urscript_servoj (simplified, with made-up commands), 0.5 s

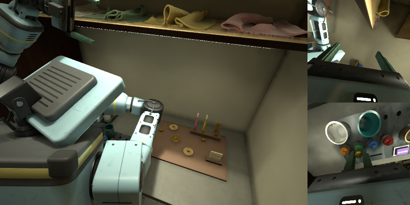R joints 111 18 -82 106 88 -98 110, 427 -24 105, 0 -1 -100, -37 -93 1, 21. L joints 144 2 -44 66 -55 72 -102, 356 -128 647, -22 -92 -32, -4 -31 95, 110. Torso joints 413. Base. Camera -203 -317 734, 82 -2 -57, 0 -100 3
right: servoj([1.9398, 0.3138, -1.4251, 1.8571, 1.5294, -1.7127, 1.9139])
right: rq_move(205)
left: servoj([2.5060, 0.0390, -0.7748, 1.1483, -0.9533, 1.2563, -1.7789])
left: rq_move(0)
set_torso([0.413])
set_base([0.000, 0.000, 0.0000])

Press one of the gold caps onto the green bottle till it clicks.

right: servoj([1.9302, 0.3130, -1.4309, 1.8514, 1.5159, -1.7034, 1.8978])
right: rq_move(237)
left: servoj([2.5054, 0.0388, -0.7751, 1.1492, -0.9536, 1.2554, -1.7787])
